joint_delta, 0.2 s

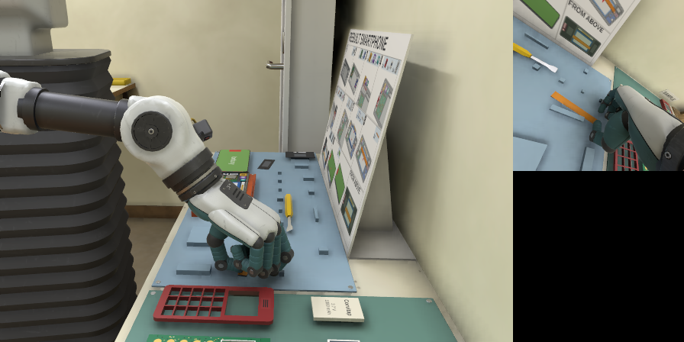R joints -1 48 81 38 -46 17, 427 -569 822, 0 0 -100, 95 -32 0, 7, tips 17 31 106, 18 63 108, 7 44 74, -10 40 66, -22 39 59. Torso joints 398. Base. Camera 375 -1029 1132, 12 93 -34, 99 -13 0

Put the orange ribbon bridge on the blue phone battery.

R488505510498503511499t500500500i500500500m500500500r500500500l500500500 B500500500
